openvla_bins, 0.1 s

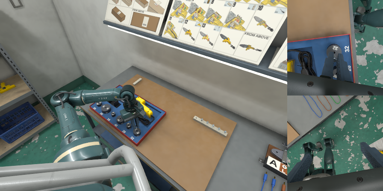R 334 356 195, 4 71 71, 46 61 -64, 110. L -41 161 770, 15 82 55, -87 37 -33, 9. Base. Camera 1561, -4 -71 -71

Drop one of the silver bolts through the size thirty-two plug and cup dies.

128 128 128 128 128 128 255 129 129 128 128 128 128 0 128 128 128
